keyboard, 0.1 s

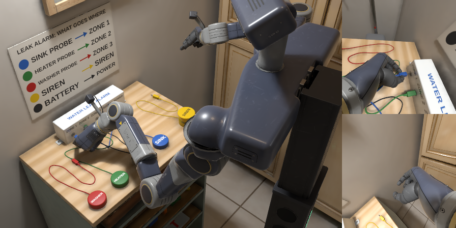R 36 848 1351, -66 72 20, 29 0 96, 12, tips 15 27 124, 15 66 125, 6 44 74, -10 40 66, -22 39 60. L -358 1032 1017, -46 68 58, 58 -26 77, 2, tips 15 -35 124, 16 -58 125, 6 -45 63, -10 -43 56, -22 -42 51. Base. Camera 1072, -1 67 74, 100 2 0

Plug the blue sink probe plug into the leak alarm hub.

L> a1 r1 w1 x2
